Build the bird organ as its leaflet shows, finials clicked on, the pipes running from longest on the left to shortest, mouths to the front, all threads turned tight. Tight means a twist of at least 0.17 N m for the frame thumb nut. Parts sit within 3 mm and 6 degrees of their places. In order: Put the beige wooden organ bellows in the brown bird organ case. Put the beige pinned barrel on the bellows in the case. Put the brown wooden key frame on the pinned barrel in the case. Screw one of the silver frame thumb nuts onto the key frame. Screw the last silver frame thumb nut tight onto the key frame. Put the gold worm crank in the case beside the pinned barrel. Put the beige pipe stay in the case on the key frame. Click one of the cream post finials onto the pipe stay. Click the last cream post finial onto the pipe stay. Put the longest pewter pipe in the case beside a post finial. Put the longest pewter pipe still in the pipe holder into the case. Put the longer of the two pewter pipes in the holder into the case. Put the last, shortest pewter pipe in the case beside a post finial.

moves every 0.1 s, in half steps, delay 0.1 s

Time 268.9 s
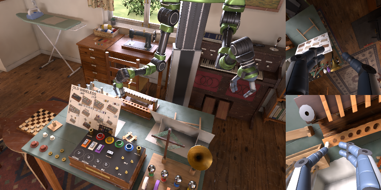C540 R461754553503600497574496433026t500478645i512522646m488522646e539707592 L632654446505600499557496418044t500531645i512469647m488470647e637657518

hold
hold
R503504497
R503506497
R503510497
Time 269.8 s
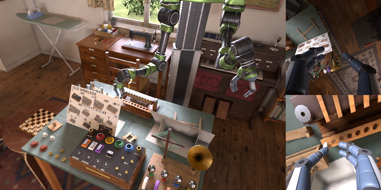C540 R462755553502600497574496433025t500480644i512522646m488522646e539707593 L632654446505600499557496418044t500531645i512469647m488470647e637657518

Rt500497502
R503522497t500496502
hold
Rt500495503
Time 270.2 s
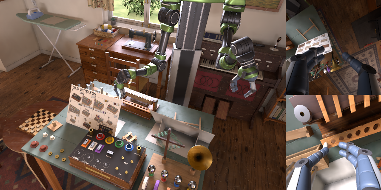C540 R462755553502600497574497433024t500480644i512522646m488522646e539707592 L632654446505600499557496418044t500531645i512469647m488470647e637657518

Rt500494503
R502524499
R502526500t500493503
R502530500
R502534500t500492503
R504536499t500492504
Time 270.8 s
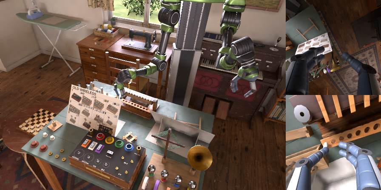C540 R462755553501600497574497433024t500480644i512522646m488522646e539707593 L632654446505600499557496418044t500531645i512469647m488470647e637657518

R504538499t500491504
hold
Rt500490504
Rt500489504
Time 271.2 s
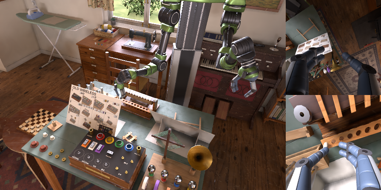C540 R462756553500600498574498433024t500480644i512522646m488522646e540707593 L633654446505600499557496418044t500531645i512469647m488470647e637657518

hold
R502528499t500488505
R500510498
R490498506t500488504
R475498521t500489503
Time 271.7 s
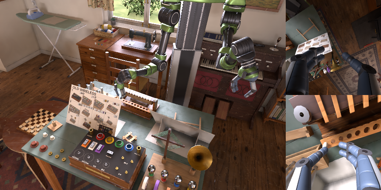C540 R462755552501600498574498433027t500477647i512522646m488522646e540707592 L632654446505600499557496418044t500531645i512469647m488470647e637657518

R465508527
R472522522t500503498
R487534513t500508497
R497538505t500508497
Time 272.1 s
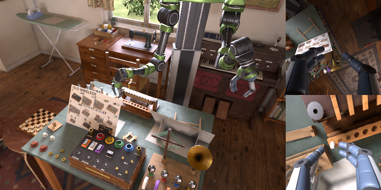C540 R457757556503600497574495433034t500471648i512522646m488522646e538707593 L631653446506600499557496418044t500531645i512469647m488470647e637657518

R500532498
hold
Rt500501500
hold
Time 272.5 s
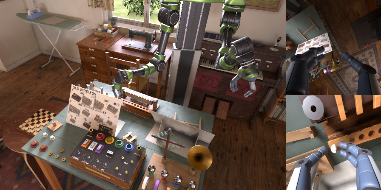C540 R457761557503600497574495433028t500477645i512522646m488522646e538707593 L632654446505600499557496418044t500531645i512469647m488470647e637657518

hold
hold
Rt500504500i500497500m500497500
Rt500505500i500496500m500496500
Rt500505500i500496500m500496500
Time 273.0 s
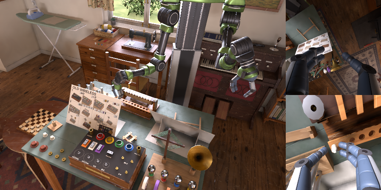C540 R457761557503600497574495433026t500478646i512521646m488521646e538707593 L632654446505600499557496418044t500531645i512469647m488470647e637657518

Rt500505500i500496500m500496500
Rt500505500i500496500m500496500
Rt500505500i500496500m500496500
Rt500505500i500496500m500496500
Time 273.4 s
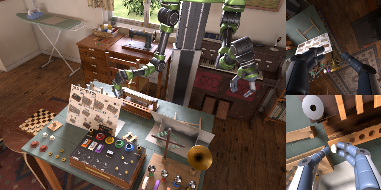C540 R457761557503600497574495433014t500484646i512516646m488516646e538707593 L631654446505600499557496418044t500531645i512469647m488470647e637657518

Rt500505500i500496500m500496500
Rt500501499i500496500m500496500
Rt500500499i500501500m500496500
Ri500501500m500495500
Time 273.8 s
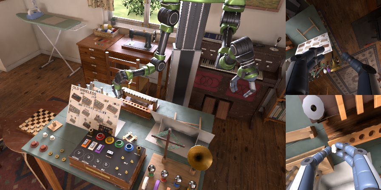C540 R457761557503600497574496433007t500488646i512513647m488512646e538707593 L631654446505600499557496418044t500531645i512469647m488470647e637657518

Rm500495500
Rt500503499i500498499m500499499
Ri500497499
Rm500499499
R500500498
R500498498
R500496498
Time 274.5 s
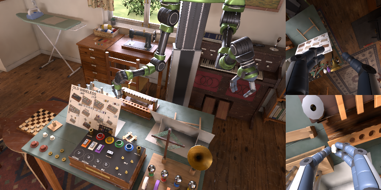C540 R457761557503600497574495433006t500488645i512513646m488510646e538707593 L631654446505600499557496418044t500531645i512469647m488470647e637657518

R500494498
hold
hold
hold
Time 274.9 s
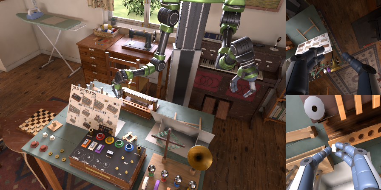C540 R457760557503600497574495433006t500488645i512513646m488510647e538707593 L631654446505600499557496418044t500531645i512469647m488470647e637657518

hold
Rt500501500i500499500m500499500
Rt500499500i500501500m500501500
Rt500498500i500502500m500502500
Rt500496500i500504500m500504500
Rt500495500i500505500m500505500
Rt500491500i500508500m500511500
Ri500506500m500509500
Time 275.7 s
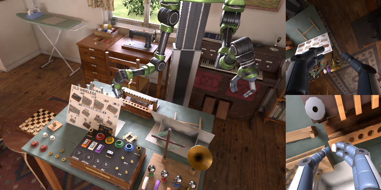C540 R457760557503600497574496433013t500484645i512517647m488514647e538707593 L632654446505600499557496418044t500531645i512469647m488470647e637657518

hold
Ri500501500
Rt500499500
hold
R501500496
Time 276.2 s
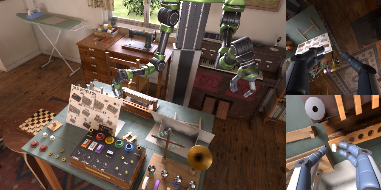C540 R457760557503600497574495433028t500477645i512522647m488522647e538707593 L631654446505600499557496418044t500531645i512469647m488470647e637657518

R500482498498502501500
R500460498493508503500
R500446500478528507500
R498442501461550509500
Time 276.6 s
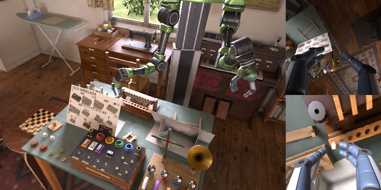C540 R457756557502600494573495431028t500477645i512522647m488522647e538707593 L631654446505600499557496418044t500531645i512469647m488470647e637657518

R493442503448568512500
R487440503441578513500
R481442502441582513500
R475444500442586511500
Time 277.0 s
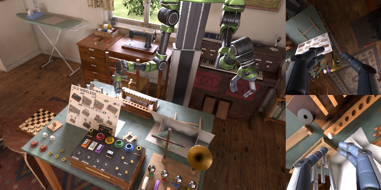C540 R455745557487593467542475413028t500477645i512522647m488522647e542707597 L632654446505600499557496418044t500531645i512469647m488470647e637657518

R469446499443588507500
R464450498446590504500
R460454497447590500500
R456456496449590498500
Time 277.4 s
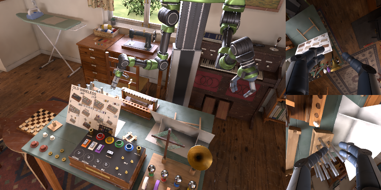C540 R448734557457576451492443418028t500477645i512522647m488522647e545708599 L632654446505600499557496418044t500531645i512469647m488470647e637657518

R454460495450592494500
R450462494453592491500
R448466494454594487500
R444468493456594486500
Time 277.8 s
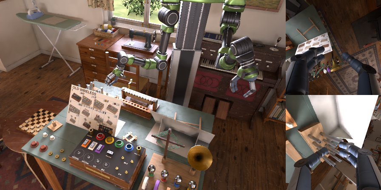C540 R440727557437566458457426448028t500477645i512522647m488522647e543707599 L632654446505600499557496418044t500531645i512469647m488470647e637657518

R442470492457594482500
R440472492459594480500
R438474492460594476500
R438476492461594472500
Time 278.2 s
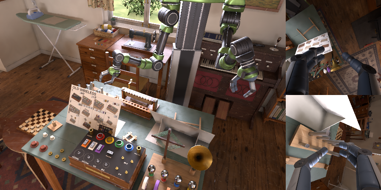C540 R430722556427565480434425499028t500477645i512522647m488522647e534706594 L631654446505600499557496418044t500531645i512469647m488470647e637657518

R434478493462592468500
R433482495463592467500
R432486494464592463500
R430490494465590459500
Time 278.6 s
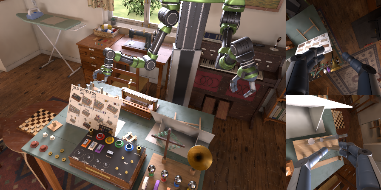C540 R419718556435576503436443551028t500477645i512522647m488522647e519701588 L631654446505600499557496418044t500531645i512469647m488470647e637657518

R429494496465588455500
R429500496466586453500
R431512496467586449500
R437522495469582449500
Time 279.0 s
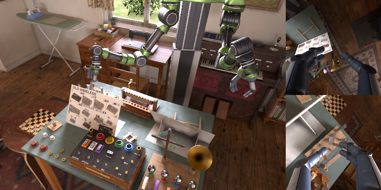C540 R406718555468594513466475591028t500477645i512522647m488522647e496688584 L631654446505600499557496418044t500531645i512469647m488470647e637657518

R451532499473574450500
R467538498475560457500
R484538498482540471500
R494534499491522486500
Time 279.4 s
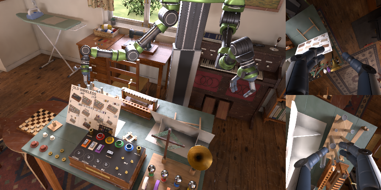C540 R399723555496600507497493600028t500477645i512522647m488522647e485680584 L631654446505600499557496418044t500531645i512469647m488470647e637657518

R499524498497508495500
hold
hold
hold
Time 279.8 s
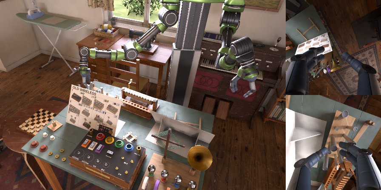C540 R399727555500600504503496600028t500477645i512522647m488522647e483677585 L632654446505600499557496418044t500531645i512469647m488470647e638657518

hold
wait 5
R501500496
hold
hold
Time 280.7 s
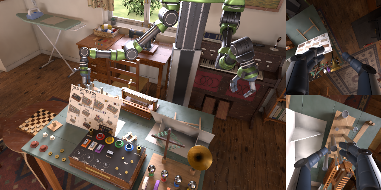C540 R399727555500600504503496600028t500477645i512522647m488522647e483678585 L632654446505600499557496418044t500531645i512469647m488470647e638657518

hold
R507512497
R511524496
R511534496
R507534496
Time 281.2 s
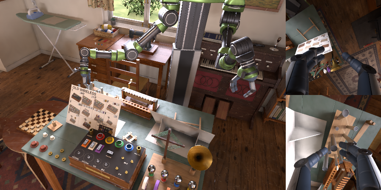C540 R400728555500600505503495600028t500477645i512522647m488522647e484678585 L632654446505600499557496418044t500531645i512469647m488470647e638657518

R503530497
R501526496
hold
hold
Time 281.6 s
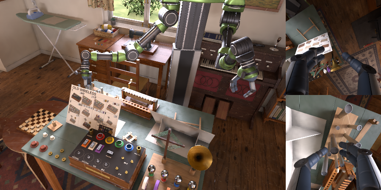C540 R401733555500600505503495600028t500477645i512522647m488522647e485679585 L632654446505600499557496418044t500531645i512469647m488470647e637657518

hold
R500502498
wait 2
Rt500505500i500495500m500494500
hold
Rt500505500i500495500m500494500
